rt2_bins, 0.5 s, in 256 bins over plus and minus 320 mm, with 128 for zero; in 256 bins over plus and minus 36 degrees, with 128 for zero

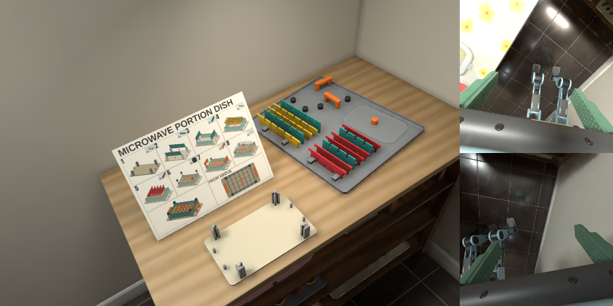R 347 -506 231, 0 0 -100, 0 -100 0, 110. L 386 194 248, 0 0 -100, 0 -100 0, 110. Base. Camera 598 428 905, 49 -52 -70, -80 -58 -13

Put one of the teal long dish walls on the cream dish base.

0 128 128 128 128 128 128 0 128 128 128 128 128 128 0 142 113 150
